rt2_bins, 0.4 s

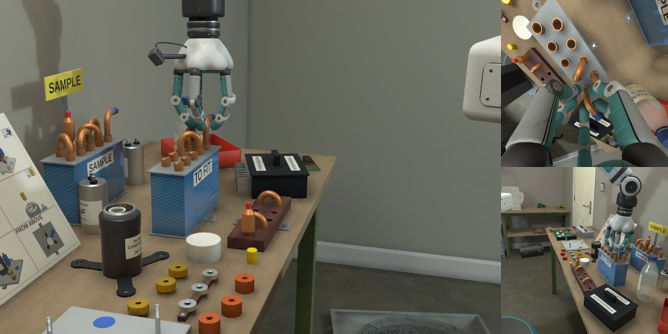R 673 -43 169, -6 7 -100, 27 -96 -9, 32, tips 0 -21 146, 20 -6 147, 15 21 146, -15 20 146, -20 -6 147. Base. Camera 22 862 414, 50 -82 -29, -85 -52 1

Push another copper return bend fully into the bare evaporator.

0 126 128 153 127 127 144 193 128 126 128 129 128 128 128 127 128 129 127 128 127 128 128 128 128 128
